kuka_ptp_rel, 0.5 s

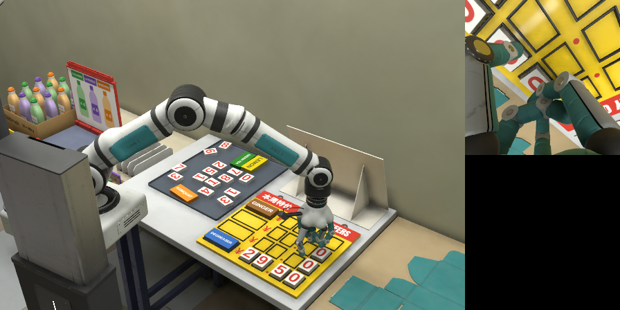R joints 62 50 76 -3 57 -48, 352 -569 55, -6 1 -100, 97 -22 -6, 53, tips 0 -49 147, -14 4 118, 15 22 147, -16 22 147, 20 7 91. Torso joints 666. Base. Camera -871 -1069 1173, 72 45 -52, 51 -86 -4

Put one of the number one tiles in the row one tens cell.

PTP_REL {A1 -9.37, A2 -9.85, A3 17.79, A4 0.69, A5 -8.47, A6 34.73}
GRIP(52.0)
SET_middle({middle_x 0.6, middle_y -1.0, middle_z -0.2})
